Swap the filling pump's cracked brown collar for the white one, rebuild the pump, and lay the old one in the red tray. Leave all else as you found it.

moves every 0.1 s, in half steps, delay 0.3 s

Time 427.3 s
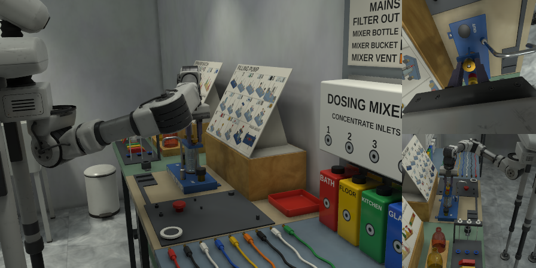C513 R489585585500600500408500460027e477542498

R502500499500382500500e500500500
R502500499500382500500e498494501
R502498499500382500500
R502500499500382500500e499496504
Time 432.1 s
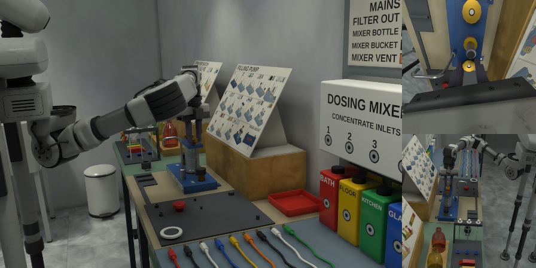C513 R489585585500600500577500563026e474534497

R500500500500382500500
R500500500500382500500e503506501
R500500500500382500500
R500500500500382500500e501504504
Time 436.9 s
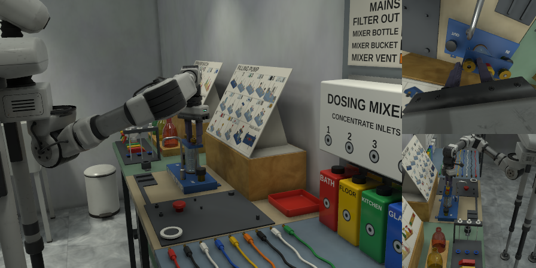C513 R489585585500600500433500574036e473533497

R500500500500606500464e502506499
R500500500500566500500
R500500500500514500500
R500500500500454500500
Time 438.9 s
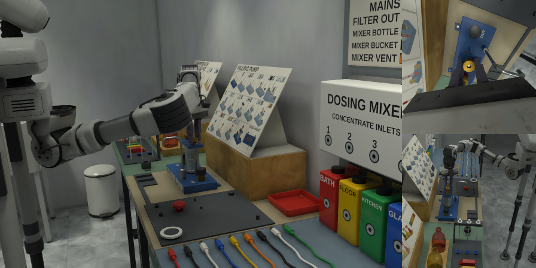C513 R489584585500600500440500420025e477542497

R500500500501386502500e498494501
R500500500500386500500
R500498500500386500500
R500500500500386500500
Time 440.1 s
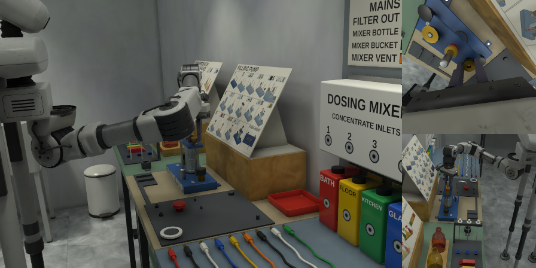C513 R489584585500600500595500469025e478548499

R493442487500540500500
R486444473500554500500
R477462455500564500500e474456456
R470482439498572501500e468466435
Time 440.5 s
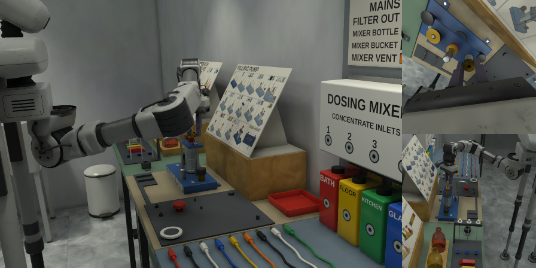C513 R489578585500600500591500458025e478545499

R463500422498586501500e460476417
R462514412500598500500e449480406
R465536415500604500500e443484406
R470556423501606502500e442488417
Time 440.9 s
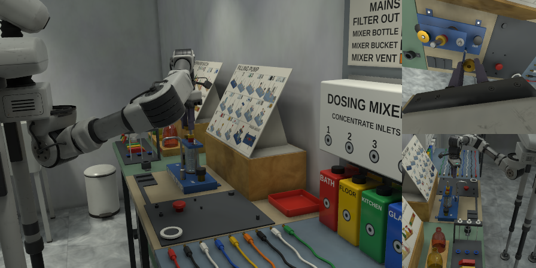C513 R484571574500600500559500419025e472536490

R478576433499606503500
R483588440498606501500e457510439
R486596443500606500500e467538444
R487598445500606500500e468538448
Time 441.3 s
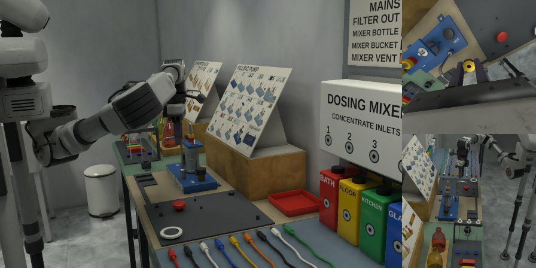C513 R477580556500600500485500401025e461533471

R488602449500604500500e467524456
R489602457499596498500e473518467
R492588473499574498500e487518481
R497570486500548500500
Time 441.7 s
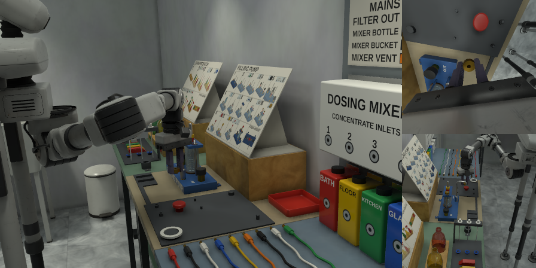C513 R473601544499600500419499442025e453538458

R499546496500526500500
R499526498500510500500
R500510500
hold
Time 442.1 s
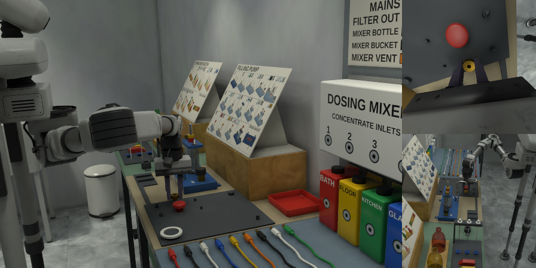C513 R472619539499600500401499486025e449542454

hold
R500500500500500500511
hold
hold
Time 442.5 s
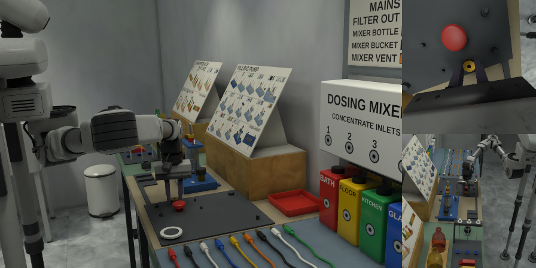C513 R472621539500600500401500488025e450543454

hold
hold
hold
R500488500500506500500
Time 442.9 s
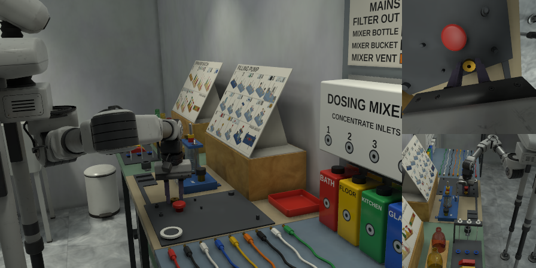C513 R472621539500600500401500488035e450543454

R501464502500516500500
R503434509500532500504
R506408521499552498500e499462515
R508392535497568499500e517476524
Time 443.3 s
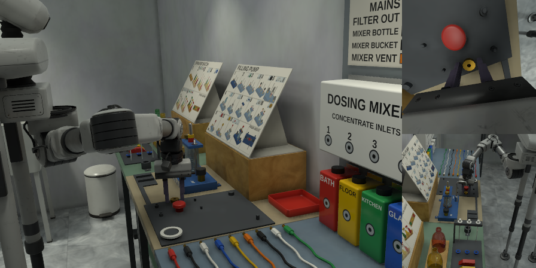C513 R472619539500600500400500492036e450543454

R510388545500582500500e528480537
R513390555500590500500e538482546
R513390559500594500500e538472559
R514398569500598500500e538462569
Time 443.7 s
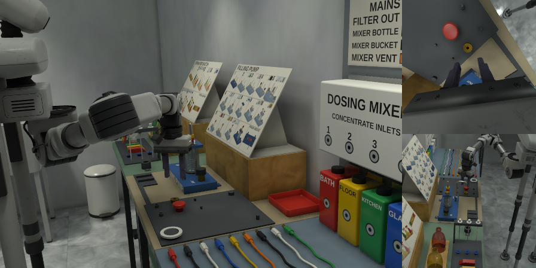C513 R474599545500600500406501533040e450536457

R515408582500602500500e545466584
R515426596500604500500e551474601
R516446611500604500500e551482611
R515468620500602500500e551496620
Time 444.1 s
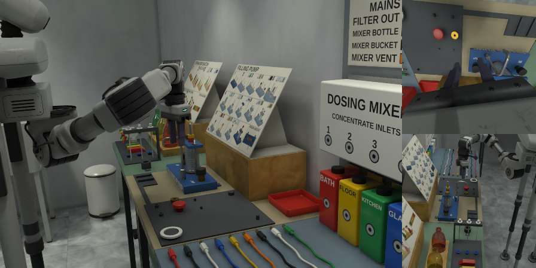C513 R476576558500600500451500587040e458530469

R515486624499596498500e542496623
R514498616499588498500e533504616
R511502602501576497500e519502600
R510514581502566499500e508496576
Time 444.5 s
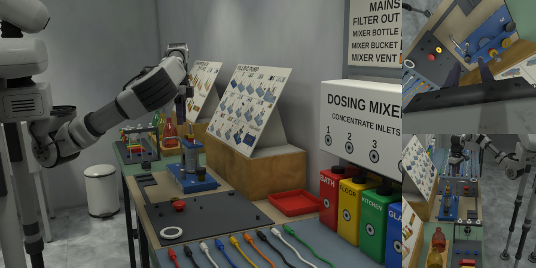C513 R480566582499600500525500597040e468526492

R508532563502558499500e502496554
R507546542502546499500e504506530
R505548520502532499500
R501536504500518500500
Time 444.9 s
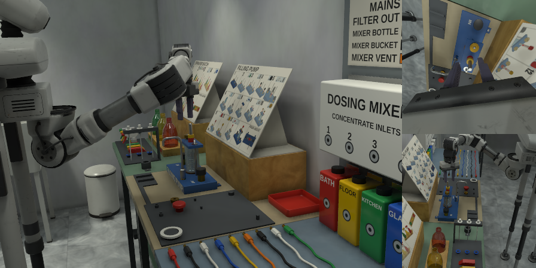C513 R482568603499600499572501570040e473525514

hold
R500504500
hold
R500500500
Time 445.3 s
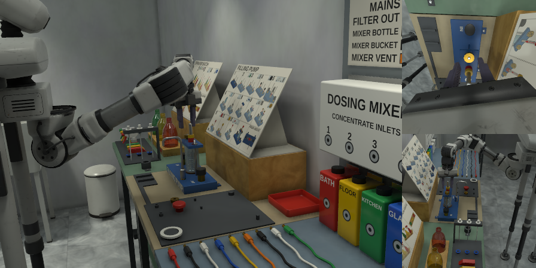C513 R483576607499600499585501553040e474527518

hold
hold
hold
R500512500502500499496
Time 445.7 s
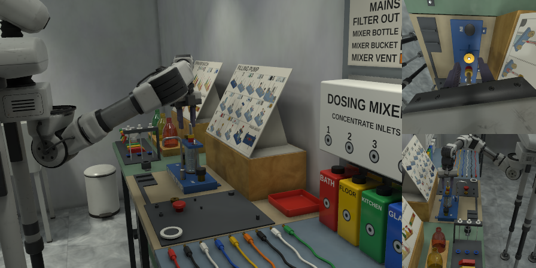C513 R483576607499600500585501553040e474527518

R500524500
R500534500
R500538500
R500532500
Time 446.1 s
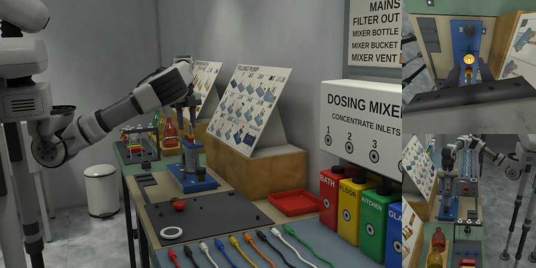C513 R483578607500600500585500553040e474527517

R500522500
R500510500
R500504500
hold
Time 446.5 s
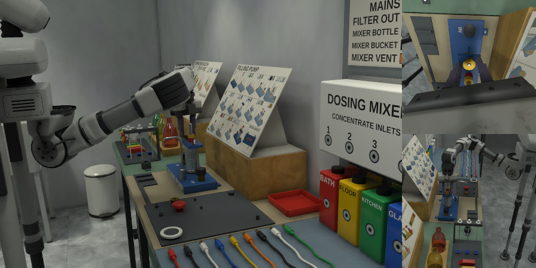C513 R482585607500600500585500553036e475530517

R500500500500498500464
hold
hold
hold
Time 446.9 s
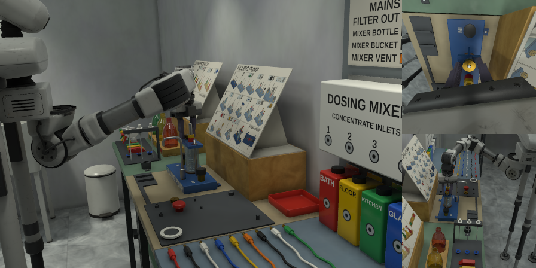C513 R482586607500600500585500553036e476531517

hold
R500500500
hold
hold
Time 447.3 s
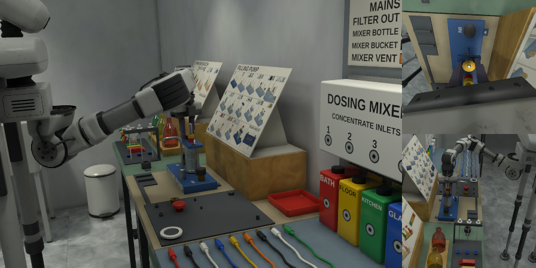C513 R483586607500600500584500554026e476531517

R500500500500454500500
R500500500500406500500
R500500500500388500500
R500500500499386498500
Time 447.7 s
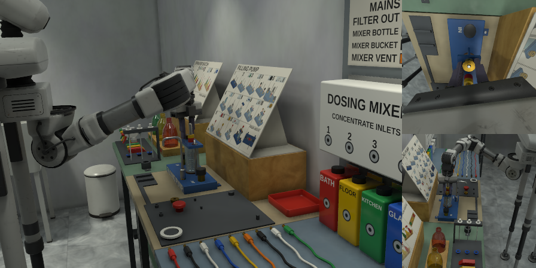C513 R483586607500600500582500557026e476531517

R500500500499386498500
R500500500500386500500
R500500500500388500500
R500500500500388500500e508530506
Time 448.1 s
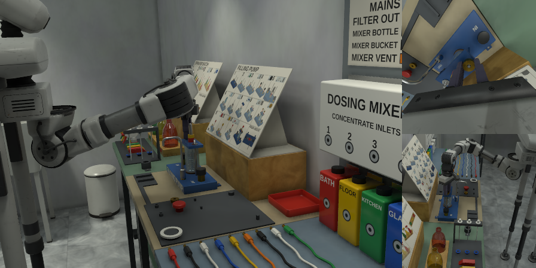C513 R483586607500600500513500599025e478536517

R500500500500386500500
R499500498500386500500e502506499
R499500498500388500500e498492494
R499500498500388500500
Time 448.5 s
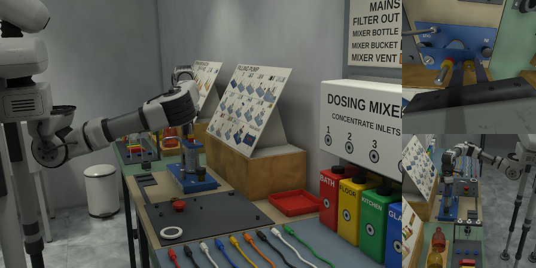C513 R483586607500600500435500576025e479542518

R499500498500386500500
R499500498500386500500e497490499
R500500500500388500500
R502500499500388500500
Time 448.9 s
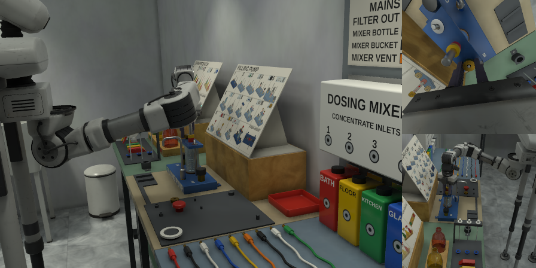C513 R483586607500600500400500501025e480543519

R502500499500386500500e499496498
R502500499500386500500e497486497
R502500499500388500500
R502500499500388500500
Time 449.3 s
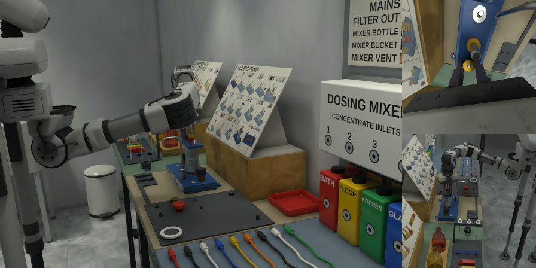C513 R482586607500600500433500426025e480544519

R502500499500388500500e499496496
R502500499500386500500
R502500499500386500500e501504502
R502500499500388500500
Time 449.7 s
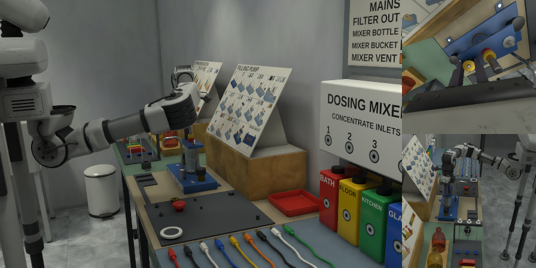C513 R482586607500600500511500401025e480545519

R502500499500388500500
R502500499500394500511
R500500500500434500500
R500500500500476500500
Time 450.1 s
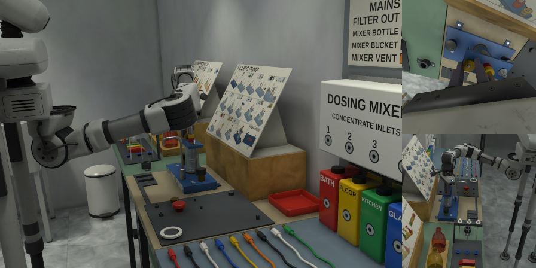C513 R482586607500600500581500442025e480545519

hold
hold
hold
hold
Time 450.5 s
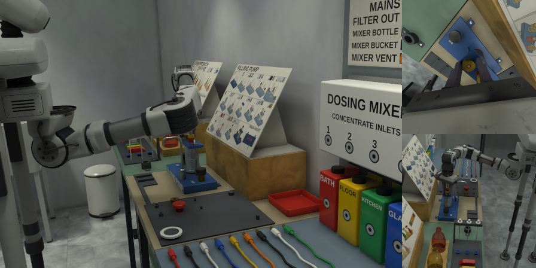C513 R483586607500600500598500479036e481548519

hold
R500500500500550500500e494474496
R500500500500598500500e488448490
R500498500500616500500
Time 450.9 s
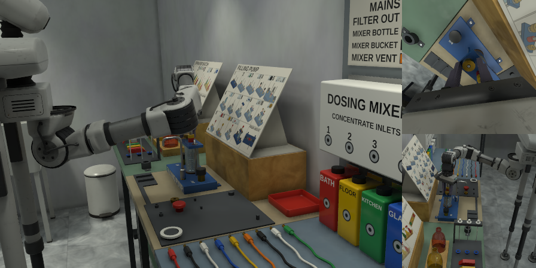C513 R483586607500600500598500479036e481548519

R500500500500618500500
R502502499500620500500e495484498
R500500500500620500500
R500500500500618500500
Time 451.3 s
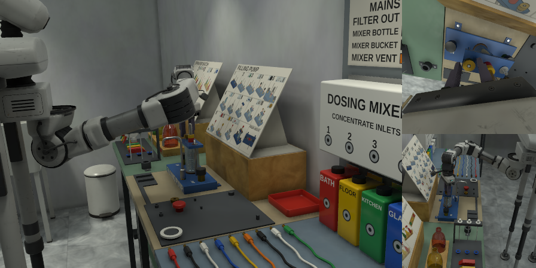C513 R482586607500600500562500422036e479540518

R500500500500618500500
R500500500502618499500e492478496
R500500500502618499500e497490497
R500500500500618500500e504510501
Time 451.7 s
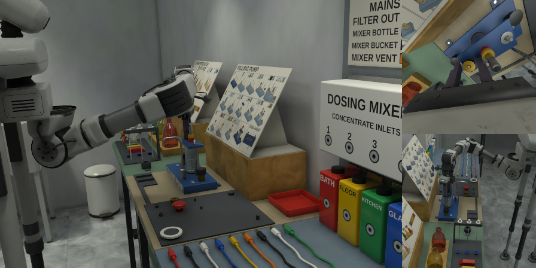C513 R483586607500600499478499402036e477536517

R500500500500618500500
R501500502500618500500e499500498
R500498500500618500500e502506499
R500500500500618500500e500500500
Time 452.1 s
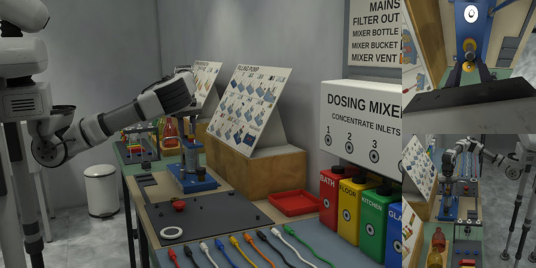C513 R483586607500600500411500455036e477534517

R500500500500618500500e502504499
R500500500500618500500
R500500500500618500500e500500500
R500500500500618500500e502506499
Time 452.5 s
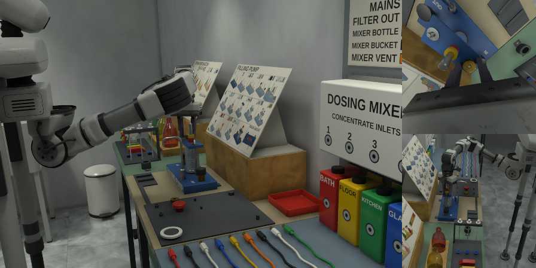C513 R483586607500600500409500541036e477533517

R500500500500618500500
R500500500500618500500e500500500
R500500500500620500500e500502500
R500502500500620500500e503508501
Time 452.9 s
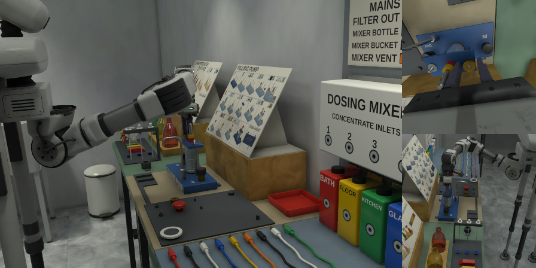C513 R483586607500600500473500596036e477534517

R500498500500618500500e503506501
R498500501500618500500
R500500500500610500464
R500500500500566500500
